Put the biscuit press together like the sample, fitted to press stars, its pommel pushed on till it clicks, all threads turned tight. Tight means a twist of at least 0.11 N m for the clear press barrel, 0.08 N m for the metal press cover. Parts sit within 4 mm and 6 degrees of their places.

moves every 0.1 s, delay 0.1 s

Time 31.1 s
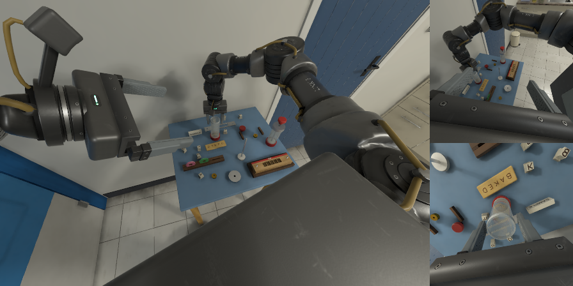C553 R497639383501600500400501494061e547549357 L479547295568550554549525416110e371517257

hold
R500500500500483500500
R500499500500465500500
R500499500500449500500
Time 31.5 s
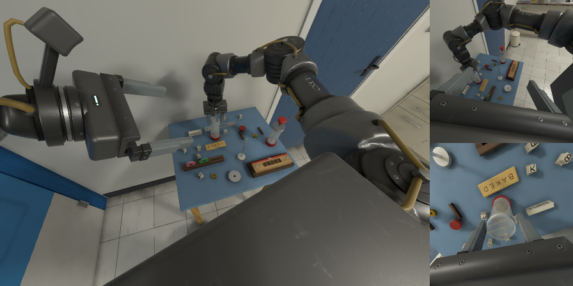C553 R497639383500600500404500472061e547548357 L479547295568550554549525416110e371517257

R500499500500441500500e496489499
R500500500500436500500
R500499500500434500500e496486499
R500500500500434500500
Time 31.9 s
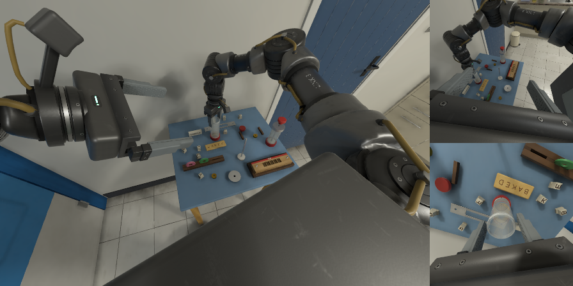C553 R497640383500600500456500410061e546544357 L479547295568550554549525416110e371518257

R500500500500434500500e492484498
R500501499500435499500e495493499
R500499500500435499500
R500499500500435500500e500499500
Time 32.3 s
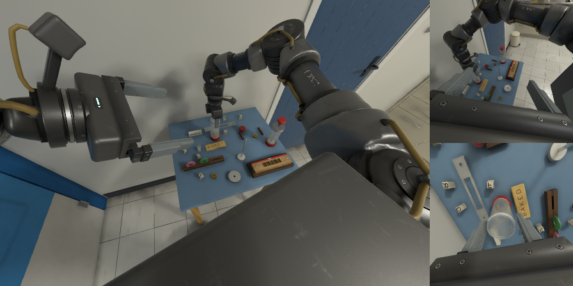C553 R497640383500600500544500410061e544541356 L479547295568550554549525416110e371518258

R500500500500435500500e501500500
R500500500500434500500e501500500
R500500500500435500500e499501500
R500499500500435500500e500501500
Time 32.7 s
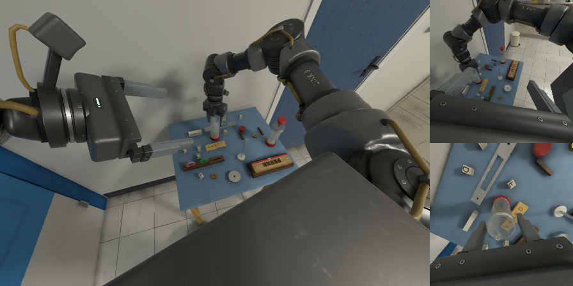C553 R497640383500600500598500478061e544541356 L479547295568550554549525416110e371518257

R500500499500435500500
R500500500500435500500e500500500
R500500500500434500500e499500500
R501501500500435500500e500501500
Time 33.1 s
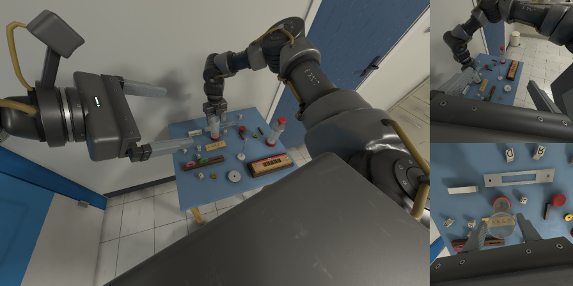C553 R497640383500600500578500563061e544540356 L479547295568550554549525416110e371518258

R500500500500435500500e500501500
R500499500500434500500e500500500
R500500500500434500500e500500500
R500500500500434500500e502503501
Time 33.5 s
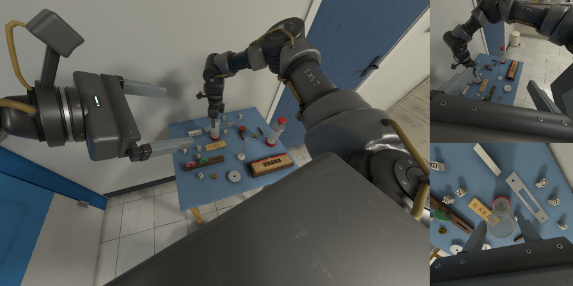C553 R497639383500600500499500600061e544540356 L479547295568550554549525416110e371518257

R500500499500437500500
R500500500500443500500
R501501500500453500493
R500499500500472500500
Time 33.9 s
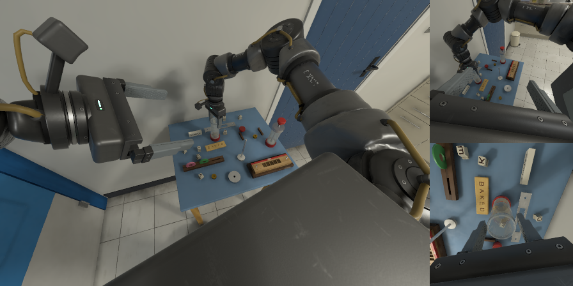C553 R497641383500600500429500570057e543540356 L479548295568550554549525416110e371518258

R500499499500489500493
R500500499500498500493
R500500500500500500493
hold
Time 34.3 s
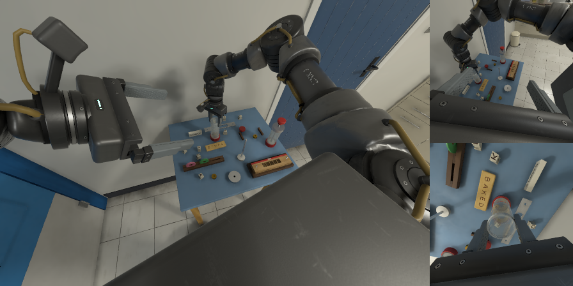C553 R497641383500600500422500563049e543539356 L479548295568550554549525416110e371518258

R500500500500501500493
R500500500500500500504
hold
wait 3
R500504500501517500500
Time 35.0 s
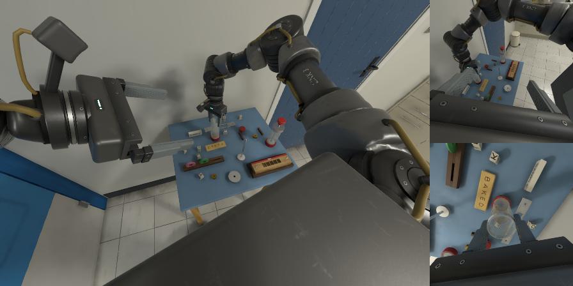C553 R497641383500600500422500563049e543539356 L479548295568550554549525416110e371518258

R500507500501535500500
R500508500500551500500
R500508500500560500500
R500508500500565500500
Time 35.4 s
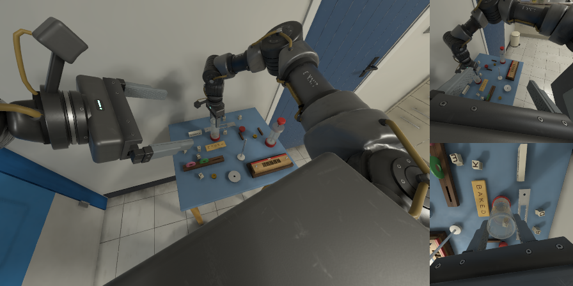C553 R497641384500600500472500596049e544543357 L479548296568550554549525416110e371518259

R501508500500566501500
R501508500500566501500
R500508500500566500500
R500508500500566500500e502512501
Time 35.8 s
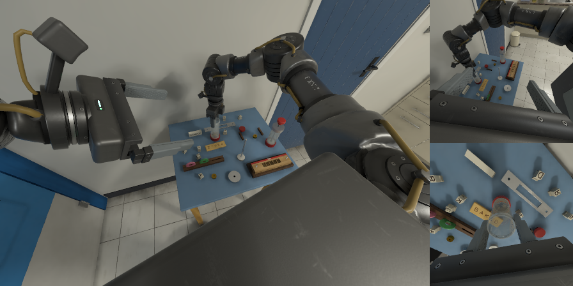C553 R497641383500600500558500581049e546549357 L479548296568550554549525416110e371518258

R500508500500566500500e501508501
R500508500500565500500e500504501
R500508500500566500500e500504501
R500508500500565500500e500503501
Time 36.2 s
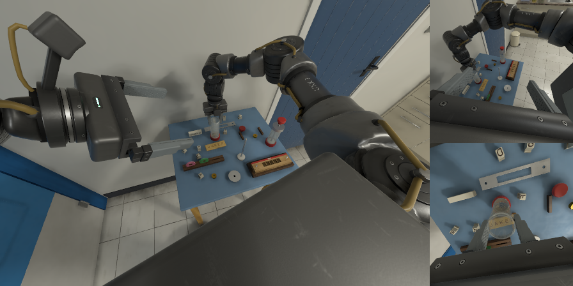C553 R497640384500600500600500505049e546549357 L479547296568550554549525416110e371518258

R500508500500566500500e500504501
R500508500500565500500e500505501
R500508500500566500500e501503500 Le500499501
R500508500500566501500e501504500 Le501500501
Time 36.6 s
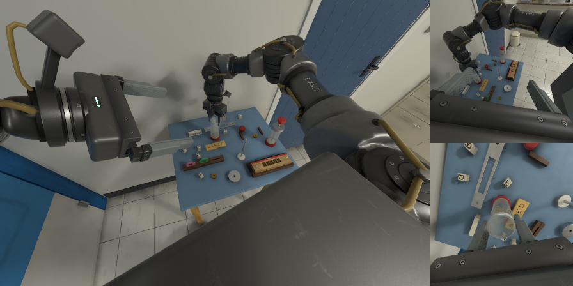C553 R497640383500600500567500425049e546549357 L479547296568550554549525416110e371518258

R500508500500566500500e500504501
R500508500500565500500e501505500 Le500500500
R500508500500565500500e501503500 Le500500500
R500508500500566501500e501503500 Le500500500
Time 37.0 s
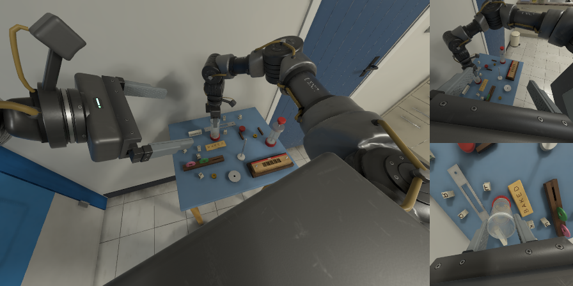C553 R497641383500600500484500401049e546549357 L479547296568550554549525416110e371518258

R500508500500567500500e501504500 Le500500500
R500508500500566500500e501506501
R500507500500565500500e501506501
R500505500500557500500e502505501
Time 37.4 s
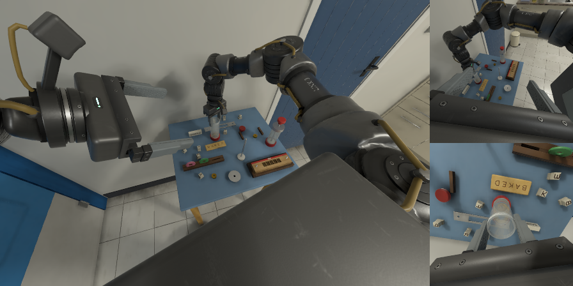C553 R497640383500600500413500451049e546549357 L479547295568550554549525416110e371518258

R500502500500547500512e502506500
R500501500500529500500
hold
hold
